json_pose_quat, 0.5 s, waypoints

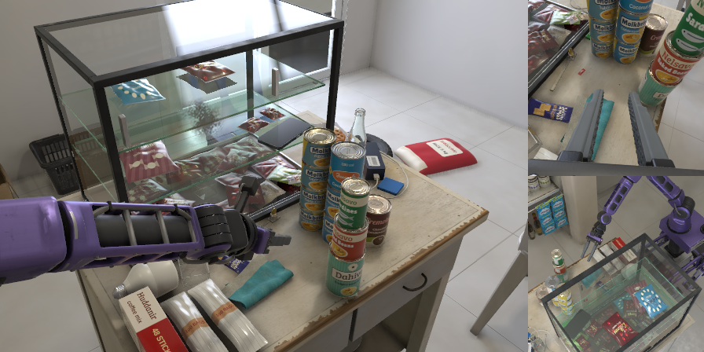R 661 -105 960, 74 27 -62, 35 -93 2, 31. Camera 260 -613 1550, 49 66 -57, 80 -59 0
{"arm": {"position": [0.661, -0.105, 0.960], "rotation": [0.070, -0.885, -0.167, -0.429], "gripper": 0.031}}

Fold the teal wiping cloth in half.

{"arm": {"position": [0.673, -0.004, 0.843], "rotation": [0.039, -0.904, -0.137, -0.403]}}
